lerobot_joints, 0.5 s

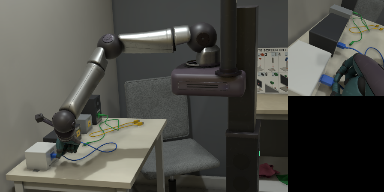R joints -17 93 47 63 80 -84 -2, 566 265 35, 36 4 -93, 10 -99 0, 0, tips 17 38 107, 19 54 109, 6 45 63, -11 42 56, -22 42 51. Torso joints 843. Base. Camera -227 1430 615, 34 -91 -25, -94 -34 -5
{"j1.pos": -17.4, "j2.pos": 92.7, "j3.pos": 47.2, "j4.pos": 63.3, "j5.pos": 80.2, "j6.pos": -83.6, "j7.pos": -1.8, "grip.pos": 0, "thumb_x.pos": 16.7, "thumb_y.pos": 38.0, "thumb_z.pos": 106.9, "index_x.pos": 18.6, "index_y.pos": 53.6, "index_z.pos": 109.4, "middle_x.pos": 6.4, "middle_y.pos": 44.6, "middle_z.pos": 62.9, "ring_x.pos": -10.5, "ring_y.pos": 42.4, "ring_z.pos": 55.9, "little_x.pos": -21.9, "little_y.pos": 41.7, "little_z.pos": 50.9, "t1.pos": 843.0, "forward.pos": 0.0, "left.pos": 0.0, "turn_left.pos": 0.0}

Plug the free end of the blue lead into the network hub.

{"j1.pos": -18.1, "j2.pos": 93.3, "j3.pos": 47.3, "j4.pos": 59.7, "j5.pos": 80.1, "j6.pos": -83.0, "j7.pos": -4.3, "grip.pos": 0, "thumb_x.pos": 22.5, "thumb_y.pos": 65.0, "thumb_z.pos": 84.8, "index_x.pos": 26.1, "index_y.pos": 26.2, "index_z.pos": 84.4, "middle_x.pos": 6.4, "middle_y.pos": 44.6, "middle_z.pos": 62.8, "ring_x.pos": -10.8, "ring_y.pos": 42.7, "ring_z.pos": 55.5, "little_x.pos": -21.5, "little_y.pos": 41.6, "little_z.pos": 50.9, "t1.pos": 842.9, "forward.pos": 0.0, "left.pos": 0.0, "turn_left.pos": 0.0}
